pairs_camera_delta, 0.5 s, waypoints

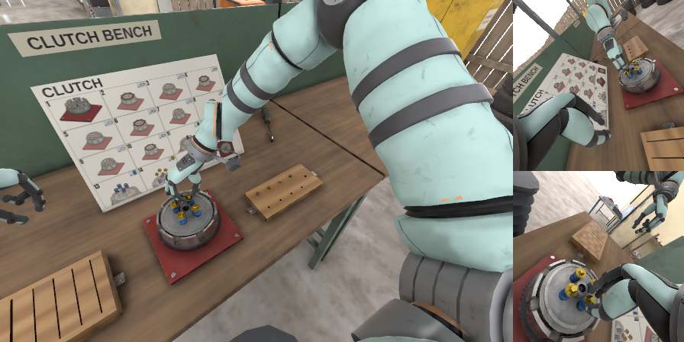R -166 58 528, -6 70 71, -90 27 -34, 15, tips 12 25 104, 21 51 105, 6 54 106. L -379 69 369, -4 70 71, -39 65 -65, 5, tips 13 -27 105, 13 -52 106, 6 -37 62. Base. Head -29 41. Camera 551, 5 -70 -71

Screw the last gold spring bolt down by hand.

R: position x=+2 y=-1 z=+2 rotation rx=+2.9 ry=-41.0 rz=-42.8 grip=-15 thumb thumb_x=+1 thumb_y=+7 thumb_z=-1 index index_x=-1 index_y=-6 index_z=-1 middle middle_x=-1 middle_y=-9 middle_z=-2 | L: position x=+0 y=-1 z=+0 rotation rx=-0.1 ry=+0.0 rz=+0.0 grip=+1 thumb thumb_x=+0 thumb_y=+0 thumb_z=+0 index index_x=+0 index_y=+0 index_z=+0 middle middle_x=+0 middle_y=+0 middle_z=+0 | base forward=+0 left=+0 turn_left=+0.0
